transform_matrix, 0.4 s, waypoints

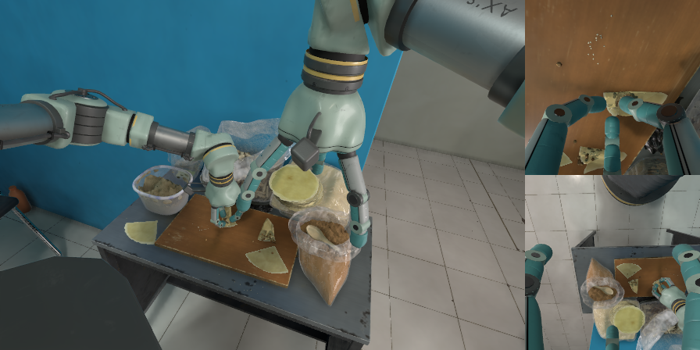R 449 52 383, 0 0 -100, 0 100 0, 142, tips 0 -82 147, 71 41 147, -71 41 147. L 535 370 43, 11 4 -99, 14 99 6, 19, tips 0 18 146, 15 -8 147, -15 -9 146. Camera 212 -116 616, 55 60 -58, 77 -64 7
right matrix: -1.000 -0.001 -0.003 0.449 -0.001 1.000 -0.002 0.052 0.003 -0.002 -1.000 0.383; gripper: 0.142; thumb: 0.000 -0.082 0.147; index: 0.071 0.041 0.147; middle: -0.071 0.041 0.147
left matrix: -0.985 0.137 0.109 0.535 0.142 0.989 0.043 0.370 -0.102 0.058 -0.993 0.043; gripper: 0.019; thumb: 0.000 0.018 0.146; index: 0.015 -0.008 0.147; middle: -0.015 -0.009 0.146

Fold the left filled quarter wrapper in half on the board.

right matrix: -1.000 -0.001 -0.002 0.449 -0.001 1.000 -0.001 0.052 0.002 -0.001 -1.000 0.383
left matrix: -0.975 0.135 0.177 0.544 0.148 0.987 0.068 0.354 -0.166 0.092 -0.982 0.048; gripper: 0.020; thumb: 0.000 0.019 0.146; index: 0.015 -0.009 0.147; middle: -0.015 -0.009 0.147
